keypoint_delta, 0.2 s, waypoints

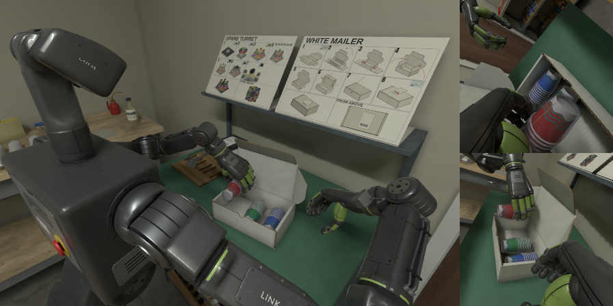R 232 455 444, -36 93 3, -32 -16 94, 43, tips 15 18 124, 21 76 125, 4 76 125, -12 76 122, -28 78 109. L 22 489 648, 14 94 30, -82 -6 57, 47, tips 16 -15 124, 21 -77 125, 4 -77 125, -13 -76 121, -27 -74 109. Base. Camera 1501, -1 48 88, 100 1 0

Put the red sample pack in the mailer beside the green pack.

R500500500499499505502501497t500500500i500500500m500501500r500500500l500500500 L505501505514501491490499508t500490499i501506499m500503499r500501500l500500500 B500500500
